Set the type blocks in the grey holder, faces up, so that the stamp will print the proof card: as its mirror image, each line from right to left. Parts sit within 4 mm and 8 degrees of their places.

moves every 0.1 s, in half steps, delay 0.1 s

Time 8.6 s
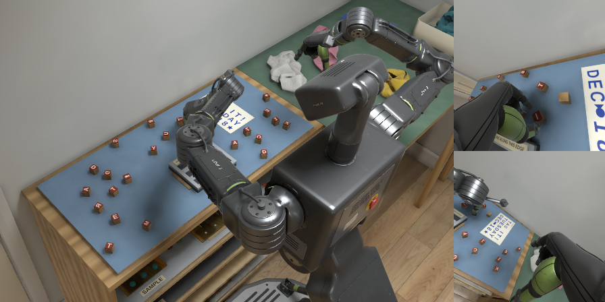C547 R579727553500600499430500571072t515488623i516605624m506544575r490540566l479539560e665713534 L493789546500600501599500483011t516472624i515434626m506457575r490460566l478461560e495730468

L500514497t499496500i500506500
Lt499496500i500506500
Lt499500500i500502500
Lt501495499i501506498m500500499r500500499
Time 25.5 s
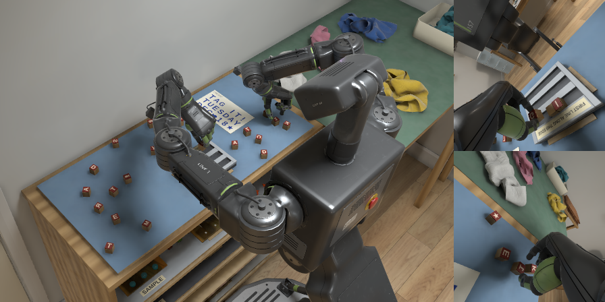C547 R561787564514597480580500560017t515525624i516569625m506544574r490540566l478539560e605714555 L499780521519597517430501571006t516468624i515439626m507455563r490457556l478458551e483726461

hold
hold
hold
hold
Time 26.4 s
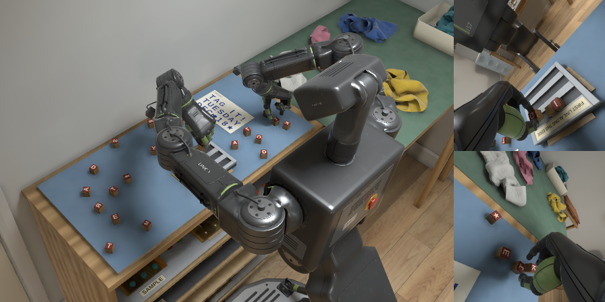C547 R561787563514597480580500560017t515525624i516569625m506544574r490540566l478539560e605714555 L499781521518597517429501571006t516468624i515439626m507455563r490457556l478458551e483726461

R501510499t500504500i499495500 L500508494501500504500
R503522497e487492499 L500520492503502506500e497504500
R503520497i500495500e487488499 L498522490e499512499
R499510499t500503500i501494500 L497518492
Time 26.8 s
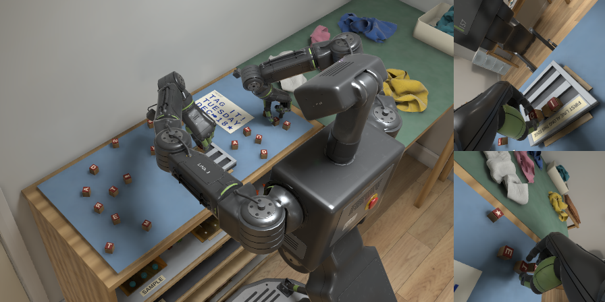C547 R562791564514597480580500560011t515528624i515565626m507544574r490540566l479539560e603713555 L499784520516597518430498572006t516468624i515439626m507455563r490457556l478458551e482727460

R500504497t500503500i501494500 L498516493
Rt500503500i501494500 L499512496
Rt500501500i500497499 L499506496
Rt501507498i501493497m500500498r500500499l500501499
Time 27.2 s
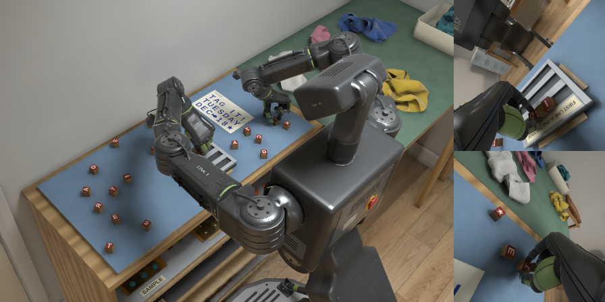C547 R562792564514597480580500560009t515529624i516561626m507544574r490540566l478539560e603713555 L498787520516597518430498572006t516468624i515439626m507455563r490457556l478458551e483729459

Rt501512496i502488495m500500497r500500497l501500497
Rt501514496i502487496
Rt501514496i502487496m500500497r500500497l501501497 Lt501490497i502511497
R500488497m500500497r500500497l501501497 Lt500497499i500504499
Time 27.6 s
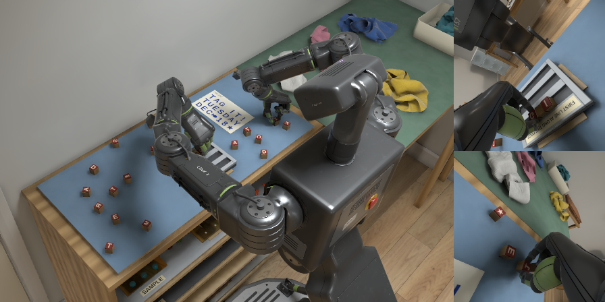C547 R562792564514597480580500560007t515530624i516560625m507544571r490540563l479539557e603713555 L498787520516597518430498572006t516468624i515439626m507455563r490457556l478458551e483729459

R499476496500498500500m500500497 Lt500501500i500499500
R494462489500488500500m500500497r500500497l500500498 L501496496t500503500i499497500
R484456479500474500500 L501492496t500505500i499495500
R467454462500452500500m500500497r500501497l500500498 L500482497t500507500i500492499m500502503r500502504l500502504
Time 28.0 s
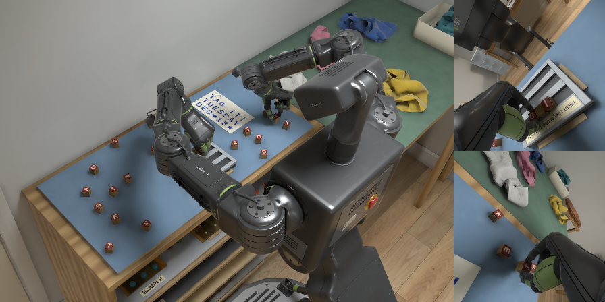C547 R560785562516597482574500567007t515530624i516560625m507544568r490540560l479540554e604710555 L498787520516597518430498571011t515471624i515436626m507455563r490457556l478458551e482729459

R453456445500430500500e477470495 L497474497500498500500t500504500i500494499m500501504r500501504l500501503
R447472437500416500500m500500497r500501498l500501498e469470492 L489474497500488500500i500497500m499501508r500502507l501502506
R445490433501410499500e466478492 L479476499499474499500m499501507
R444498431501410499500m500500497r500501498e466486492 L456486502500450497500i500501500m499500506r500500504l500500503
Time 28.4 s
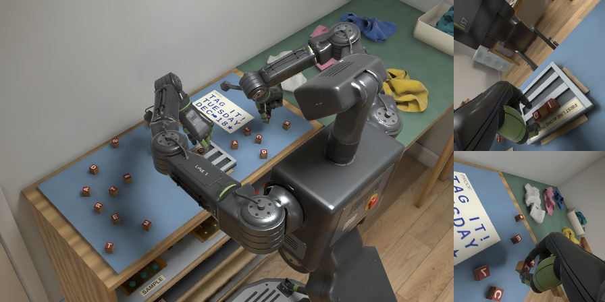C547 R549779549524597495522500597007t515530624i516560625m507544565r490541558l479541552e598704553 L496782520514597519423499564017t515476624i515430626m506457570r490460562l478460556e480727457

R444500431500408500500e472486492 L435494506500428497500m500500502r500500502l500500502
R445498430499410501500m500501498r499501499l500501499 L425498508499416496500m500499502r500500502l500500502
R447496431500410503500 L422498508499408496500r500500502e448504436
R448498433501410501500 L421498509501408496500r500500502e451502427
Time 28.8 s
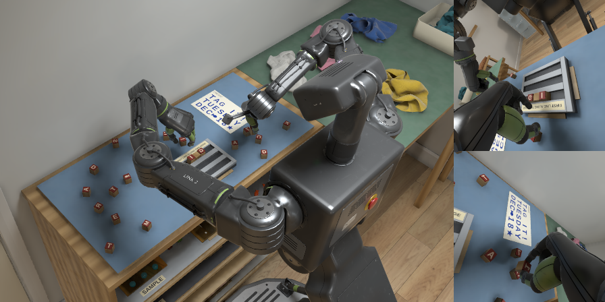C547 R536780534520597514446499584008t515530624i516560625m507545562r490542556l478542551e593701552 L477781523502597523400502499017t515476624i515431625m506457573r490459565l478460559e469728445

R448498433500408500500t502514496r500501499 L418498510503408497500m500500501e457502430
R448498433499408501500 L418498510503406497500l501501501e462502433
R450500437499410501500 L420498511503406497500e470496440
R451500438499410501500 L421498512504408499500e477488452
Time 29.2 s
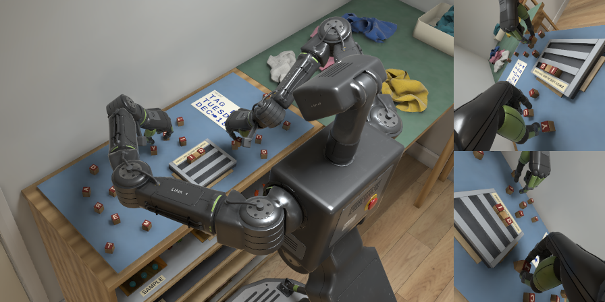C547 R525780521509597523407499538008t515530624i516560625m507545562r490543556l478542551e592699551 L461781525490597522420505441017t515476624i515431625m506457574r490460566l479461560e460727431

R451498438499410501500 L421498512504408499500e483476466
R454498444499416501500 L427498512506414500500e488468483
R457498450499424501500 L432498512504422501500e496462501
R460498452499430501500 L438502512504426501500
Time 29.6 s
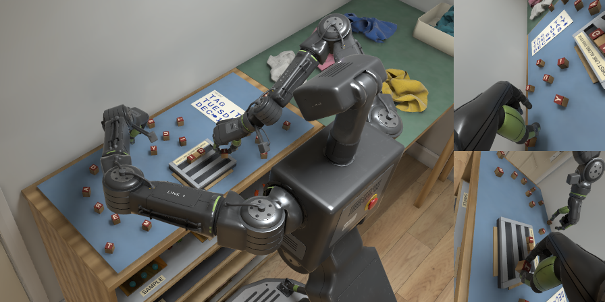C547 R514780508493597524403499474008t515530624i516560625m507545562r490543556l478542551e590694549 L443781528480597514472508404017t515476624i515431625m506457574r490460566l479461560e458720426

R461498457497434500500 L442510511504430501500e509476523
R464498459497438500500 L445514511504436504500e512504528
R471502469499452501500 L456518508503450503500e512524525
R483508480499468501500 L472518506501468501500
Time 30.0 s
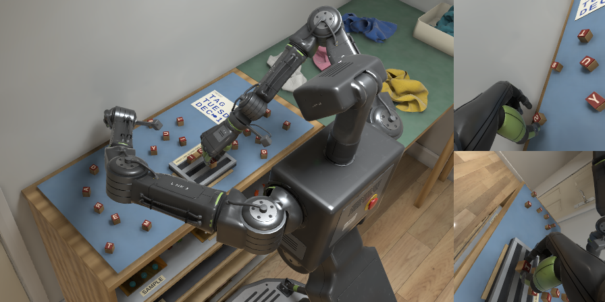C547 R506780499483597517425499434008t515530624i516560625m507545562r490543556l478542551e579684541 L431785530475597506518511402017t515476624i515431625m506457574r490460566l479461560e460720431

R491504492499484501500 L487508502500484503500
L500500500
hold
hold
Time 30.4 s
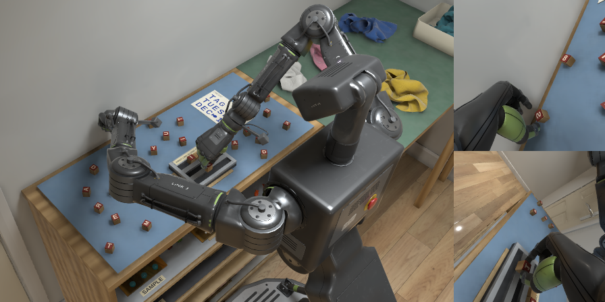C547 R505781498482597515429498429008t515530624i516560625m507545562r490543556l478542551e576682538 L429786530474596505525511404017t515476624i515431625m506457574r490460566l479461560e460721432

hold
hold
L503498500
L506498500
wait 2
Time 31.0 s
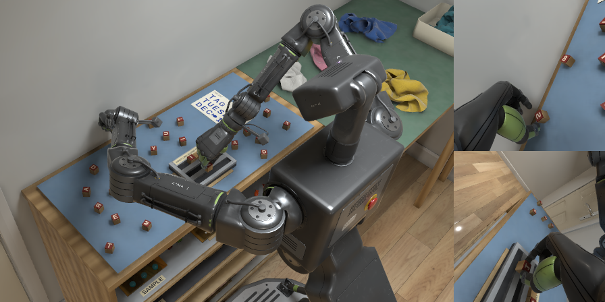C547 R505781498482597515429498429008t515530624i516560625m507545562r490543556l478542551e576682539 L430786530474596505525511404017t515476624i515431625m506457574r490460566l479461560e460721432

L501498499
hold
R503506497501500499500 L503504500t500495500i500505500
R504518496503504497500 L504518501
R503524494503504497500 L503522503i500505500
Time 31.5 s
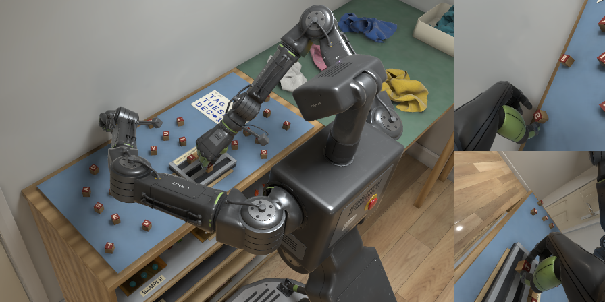C547 R505783498483597516428499430008t515530624i516560625m507545562r490543556l478542551e575684539 L430788530474596505525511404012t515472624i515434625m506457574r490460566l479461560e461722433

R503524497 L501516501t499496500i500505500
R503518500 L503506500i500505500
R503514500 L503500497t500496500i501505500
R504512499 L503498497t501498499i501503499
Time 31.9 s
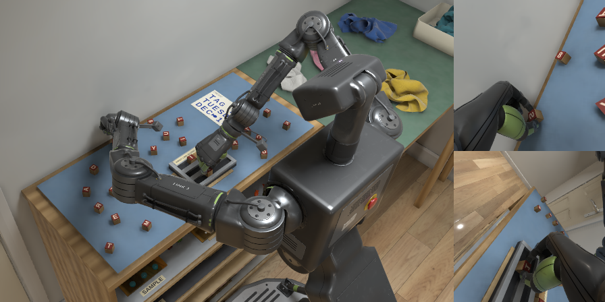C547 R505788498484597517428500430008t515530624i516560625m507545562r490543556l478542551e574690541 L430791531474596505525511404007t515470625i515438626m506457574r490460566l479461560e461724434

Lt501493498i501508497m500500499r500500498l500499498
R501500499 Lt502488496i502513495m500500497r500500497l501500497
Lt502486496i502513496
Lm500500497r500500497l501500497
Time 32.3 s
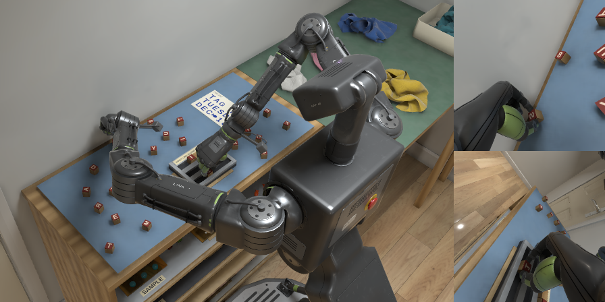C547 R505788498484597517428500431008t515530624i516560625m507545562r490543556l478542551e574691542 L430791531474596504525511404006t515469624i516439625m506457572r490460564l479461557e461724433

Rt501507498i501494498 L503492500t501486496m500500497r500500497
Rt500499500i500499500 L503482500m500500497l501500497
Rt500498500i500502500 L510468496500496500500m500500497r500500497l500500498
R501496499t500496500i500504500 L521458493500484500500
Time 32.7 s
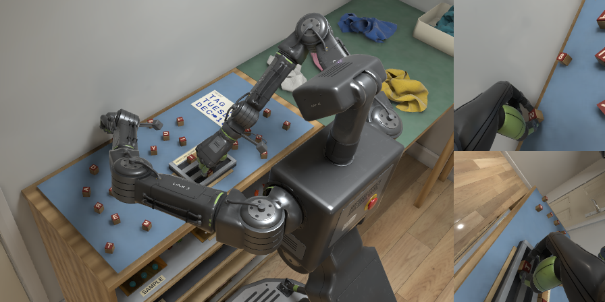C547 R505788498484597517428500430011t515528624i516561626m507545562r490543556l478542551e574691542 L431787530474596504528511405006t515468624i516439625m506456568r490460560l479461554e461722433

R503488500t500495500i499508500m500500502r500499502l500499501 L545454488497466500500t502487496i502513495m500500497r500499497l500499498
R503478500t500495500m500499507r500498506l501497503 L572454481497442500500e506486514
R509472503500498500500t500499500m499500507r500499505l500499504 L590462479499424501500e519494535
R520472508500490500500m500499504r500499503l500499503 L599480476500416500500i501513496m500500497r500499498l500499499e535498565
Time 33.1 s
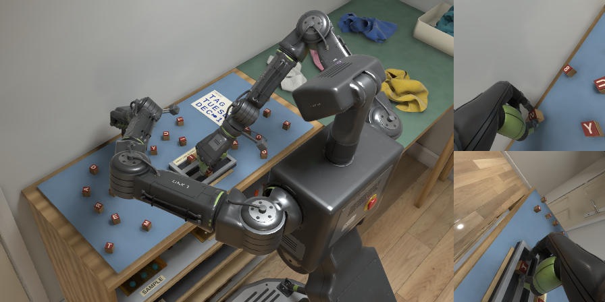C547 R506785498484597517428500430018t515524624i515569626m507544568r490541560l478540554e575686540 L444779526475597493561510422006t515469624i516439625m506456566r490459558l479460552e462718435

R526478514500486500500m500500502r500500502l500501504 L587492479500428500500
R526490514500488500500m500500502r500500502l501499504 L558500484497452500500
R521496510500488500500r500500502l501499504 L532502490496472499500m500499499r499499499l500499499
R519498510500488500500m500500502r500500502e506486491 L525500491499478499500
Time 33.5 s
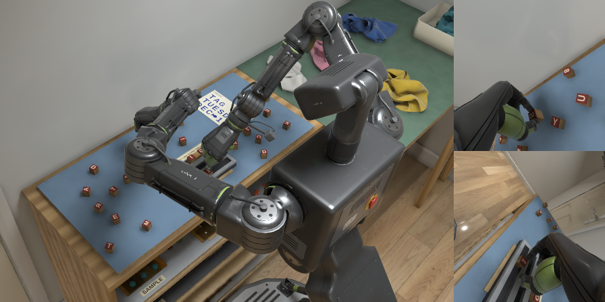C547 R511782501482597515436500423017t515525624i515569626m506544570r490541563l479539558e577678537 L457778523480597484587510451006t515468624i515439625m507456563r490458557l478459552e468719445

R520498508500488500500m500500502r500500502e513496501 L525498491500478500500
R523498508499490499500m500500502r500500502e520506514 L527498493499480499500e519498524
R523498511500490500500m500500502r500500502e524510518 L527498493499480499500e519490524
R521500512500490500500m500500502e523510517 L525498491499480501500e519494524
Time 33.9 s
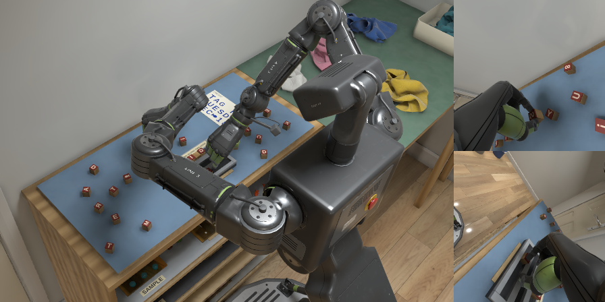C547 R516782504480597513443499418017t515525624i515569626m507544572r490541565l479539559e581678539 L464778521484597480594509468006t515468624i515439625m507455563r489458556l478458551e471718450

R530500515500484500500e531512519 L534498488499470501500
R556498532500468500500m500500502e566522536 L563498481500444497500
R584498546500452500500e597538547 L590500473500424497500e564510557
R597500555501448501500e609550545 L603498472499416499500e570490560
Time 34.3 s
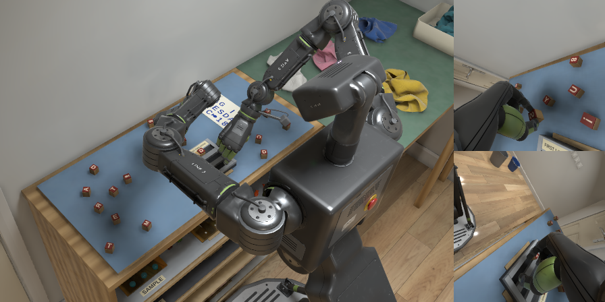C547 R526782510478597508463499407017t515525624i515569626m507544574r490541566l479539559e595683546 L476779517493597476600508505006t515468624i515439625m507455563r489458556l478458551e480720459

R595504557501448501500e605562538 L601494470500414500500e571466556
R588512553501450499500e592570529 L592496469500416500500e566456544
R577520544501456499500e571568519 L579500471501426499500e556468532
R553522529501468499500e545556511 L555508478501448499500e531494517
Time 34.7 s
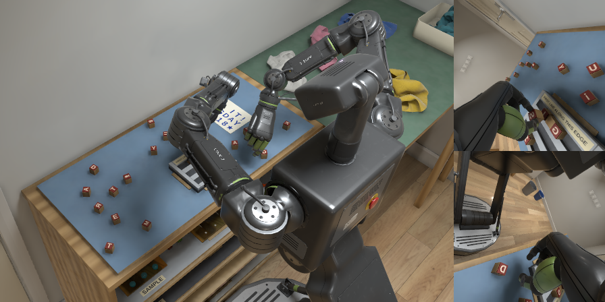C547 R546785522475597500499499400017t515525624i515569626m507544575r490541566l479539559e616697553 L497779512508597477579508561006t515468624i515439625m507455563r489458556l478458551e493713468

R527516515501480499500e524540507 L531512485500470497500e514508511
R511506506e509518503 L514510491500486497500
hold
hold
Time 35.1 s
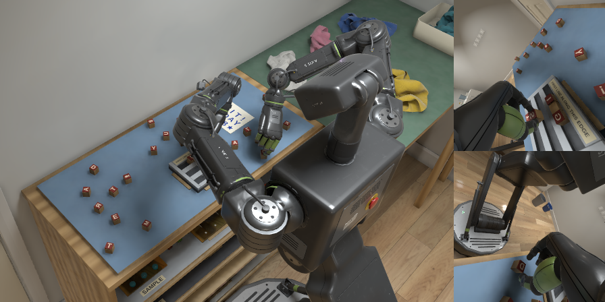C547 R550787524476597498508500400017t515525624i515569626m507544575r490541566l479539559e620701553 L502781510512597479570507571006t515468624i515439625m507455563r489458556l478458551e495714469

hold
R500498497
hold
L497498497
hold
L499498496
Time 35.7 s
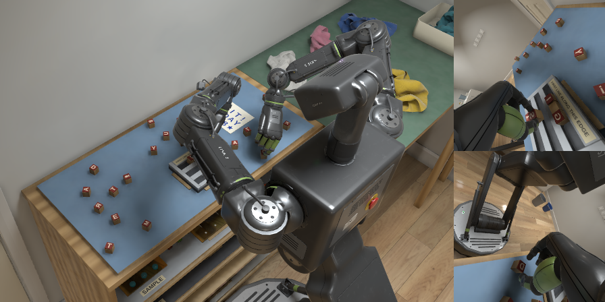C547 R550787524476597498508500400017t515525624i515569626m507544575r490541566l479539559e620701553 L501781510512597479570507571006t515468624i515439625m507455563r489458556l478458551e495714469

hold
hold
R500512494t500501501i500496500e500516503 L500510497
R501524493499498499500t500504501i500494500e500532506 L500522497499502501500
R501520496t500504500i500494500e499528504 L503524497e506528503
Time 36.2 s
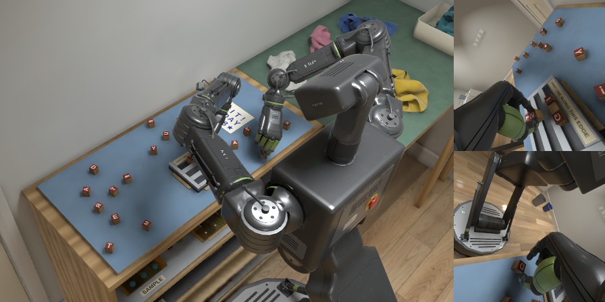C547 R550789523476597498508500400016t515525624i515568626m507544575r490541566l479539559e619705554 L501783510512597479570507571006t515468624i515439625m507455563r489458556l478458551e496715469

R500512497500500500500t500506500i501494500e501518501 L501520499501500501500e503528500
Rt500506500i501494500 L499516496e499524499
Ri501494500 L499512496e501512499
Rt500503499i500495499m500500499 Le504506501
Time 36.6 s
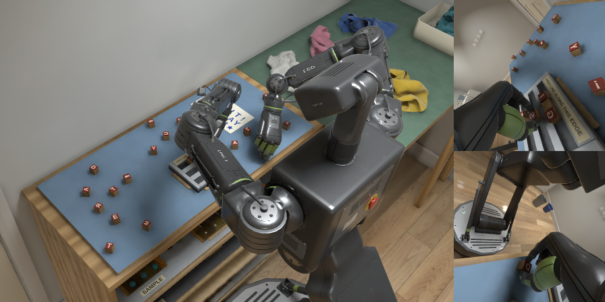C547 R550792523476597497508499400008t515530625i516562626m507544575r490541566l479539559e619707554 L501787510511597478570508571006t515468624i515439625m507455563r489458556l478458551e495720469

Rt501508497i501490496m500500497r500500498l500500499
Rt501514495i502486494r500500497l501500497
Rt501515495m500500497
Rt501516495i502486495m500500497r500500497
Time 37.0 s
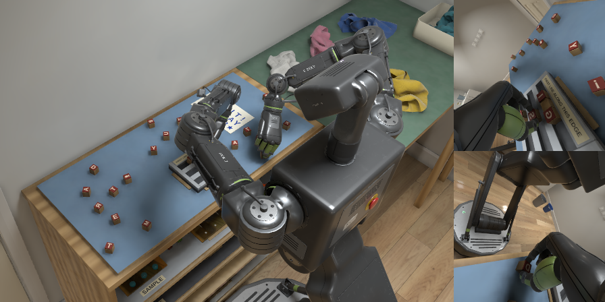C547 R550792523476597497508499400007t515530624i516560625m507544572r490541563l479539558e619707554 L502788510511597478570508571006t515468624i515439625m507455563r489458556l478458551e495720469

Rm500500497r500500497l501501497 L500492497
Rm500500497 L500484497
Rt502515496m500500497r500500497 L500472497e501474501
Rm500500497r500501497l500500498 L501468496e501472504
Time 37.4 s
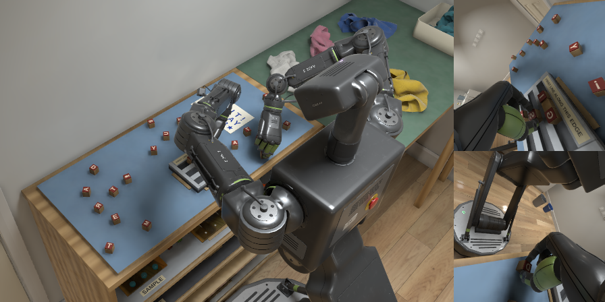C547 R550792523476597497508499400007t515531624i516560625m507544569r490540560l479540554e619707554 L502786510511597478570508571006t515468624i515439625m507455563r489458556l478458551e495717469

L501484496
Rm500500497r500501498l500500498 L500504497
L499496499
Rm500500497r499501498l500501499 L500480497
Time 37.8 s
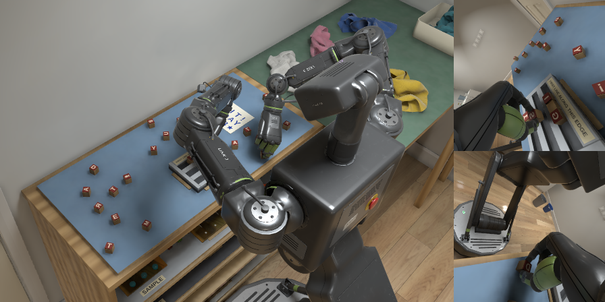C547 R550792523476597497508499400007t515531624i516560625m507544565r490541558l479540552e619707554 L502784510511597478570508571006t515468624i515439625m507455563r489458556l478458551e495716469

L500480497e503482500
hold
Rm500501499r500501499l500501499
Lt500487496r500499499
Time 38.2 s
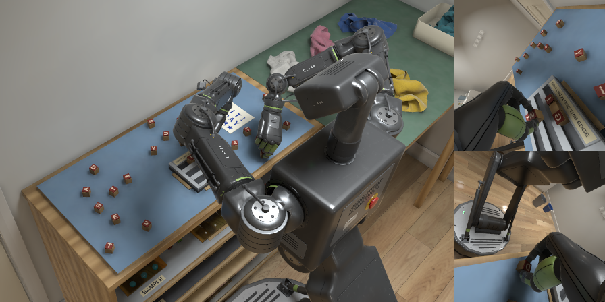C547 R550792523476597497508499400007t515531624i516560625m507544563r490542556l479541551e619706554 L502781510511597479570508571006t515468624i515439625m507455563r489458556l478458551e495713469

L501498496
L501502493504502504500
L503506491507502510500e491508494
L501512493506500508500
